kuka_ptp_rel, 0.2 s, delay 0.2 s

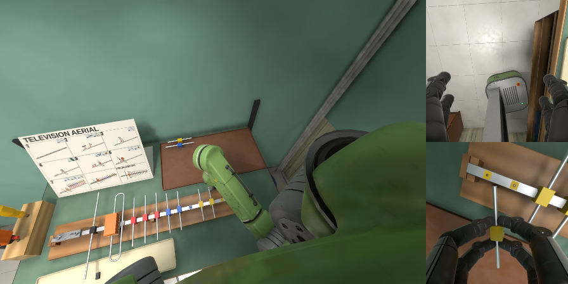R joints -17 -42 55 102 103 156 27, 330 -162 84, 3 -16 -99, -16 97 -16, 1, tips 19 -9 145, 18 8 145, -18 8 145, -18 -9 145. L joints 100 -29 73 74 74 -164 138, 19 541 134, 0 0 -100, 96 -28 0, 126, tips 18 74 147, 18 -74 147, -18 -74 147, -18 74 147. Torso joints 790. Base. Head -25 55. Camera 96 -29 766, 52 -24 -82, -42 -91 0

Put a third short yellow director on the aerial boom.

R: PTP_REL {A1 0.33, A2 -1.93, A3 -3.78, A4 4.96, A5 -0.97, A6 0.80, A7 5.27}
R: GRIP(0.0)
